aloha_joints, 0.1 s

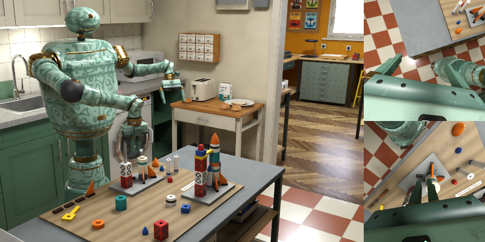R joints 81 19 -105 94 102 -85 131, 416 -57 156, 0 0 -100, 47 88 0, 15. L joints -53 48 58 132 109 -88 0, 264 443 270, 43 -25 -87, -51 -86 0, 110. Torso joints 464. Base. Camera 1548 -1286 759, -56 78 -27, 82 58 0
[-0.928, 0.845, 1.012, 2.305, 1.899, -1.535, -0.007, 1.00, 1.422, 0.337, -1.840, 1.643, 1.786, -1.489, 2.291, 0.14, 0.464, 0.000, 0.000, 0.000]

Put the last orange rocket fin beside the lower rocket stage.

[-0.929, 0.845, 1.013, 2.305, 1.899, -1.535, -0.005, 1.00, 1.427, 0.464, -1.822, 1.756, 1.778, -1.516, 1.966, 0.14, 0.464, 0.000, 0.000, 0.000]
